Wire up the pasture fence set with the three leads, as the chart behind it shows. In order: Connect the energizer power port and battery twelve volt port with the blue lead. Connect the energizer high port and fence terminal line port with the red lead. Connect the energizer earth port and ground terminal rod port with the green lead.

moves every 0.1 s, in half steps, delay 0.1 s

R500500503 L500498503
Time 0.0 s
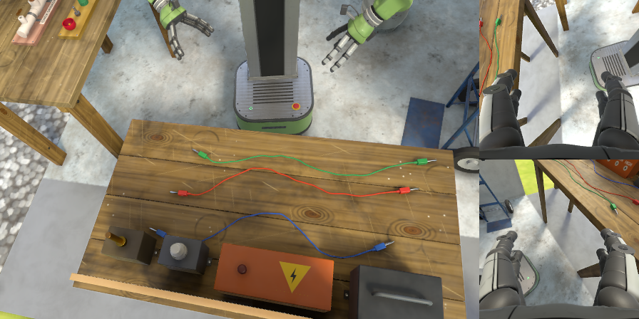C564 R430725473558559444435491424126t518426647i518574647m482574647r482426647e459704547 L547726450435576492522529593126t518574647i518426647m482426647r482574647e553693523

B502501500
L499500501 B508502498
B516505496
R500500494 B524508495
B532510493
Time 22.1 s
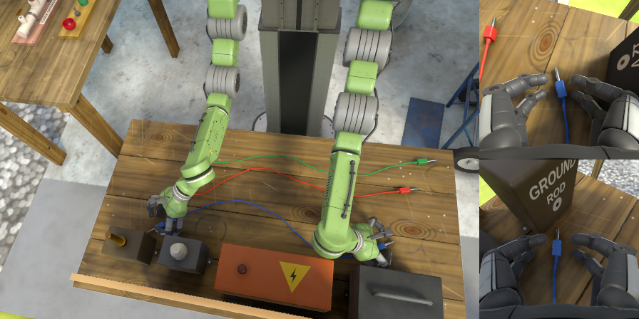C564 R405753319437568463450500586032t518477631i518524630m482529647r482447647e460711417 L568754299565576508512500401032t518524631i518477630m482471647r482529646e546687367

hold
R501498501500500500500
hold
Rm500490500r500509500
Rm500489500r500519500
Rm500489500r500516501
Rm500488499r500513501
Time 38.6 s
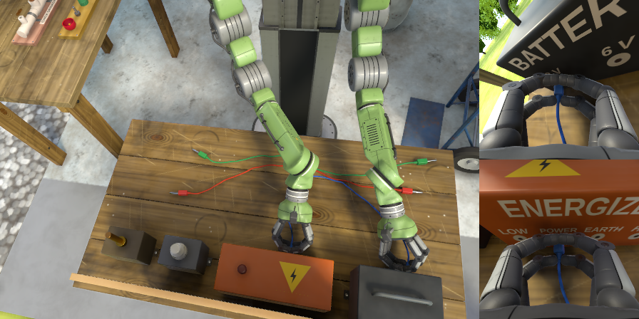C564 R505748295486557419401500517000t518495631i518505631m482510629r482490629e482711414 L579748281520545413421560514000t518504631i518495631m482489629r482510629e564707410

R493498483 L495498485r500472479
R497496494 L497498494i500528476r500472480
R497498506 L497498506
R499498513 L499498513
R498498514 L499498513r500473478
Rm500472477r500529477 Lm500529477
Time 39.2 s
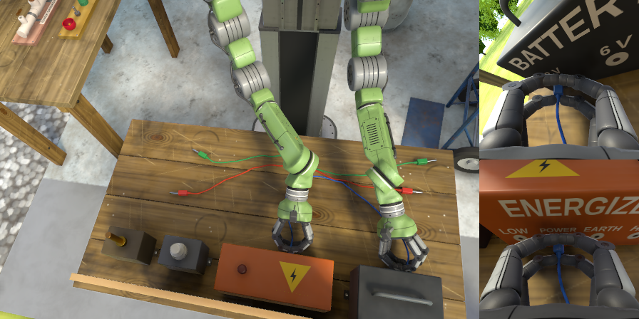C564 R505748295486556418402500517000t518495631i518505631m482509631r482490631e481712417 L579748282519545413422560514000t518504631i518495631m482489631r482509631e564707413

Rm500475478r500527478
R499492507
Lr500473477
Lm500529476
hold
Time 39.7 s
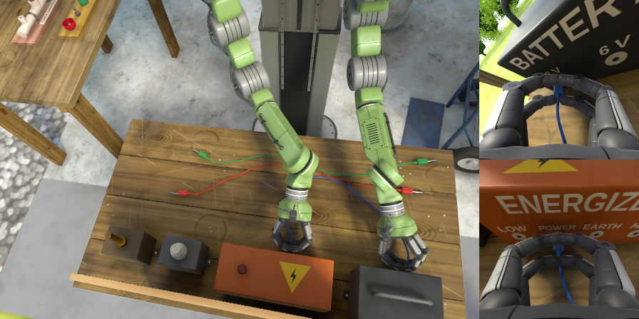C564 R504748296485556419402500518000t518495631i518505631m482506630r482492630e481712418 L579748282519545412421560514000t518504631i518495631m482490631r482509631e564708414

hold
hold
hold
hold
Rm500475478
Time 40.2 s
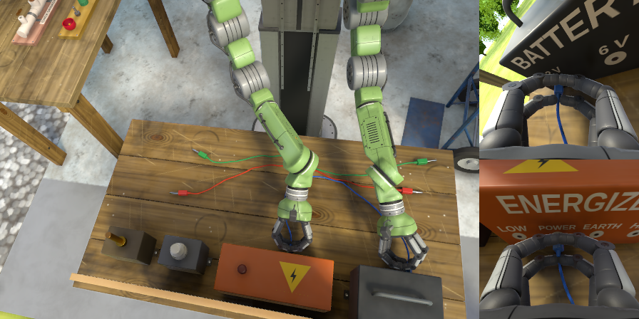C564 R504748296485556418402500517000t518495631i518505631m482506630r482492630e481712418 L579747282519544412421560514000t518504631i518495631m482491631r482509631e564708414

hold
hold
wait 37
R499496504 L499496504500500500500
hold
R499496504
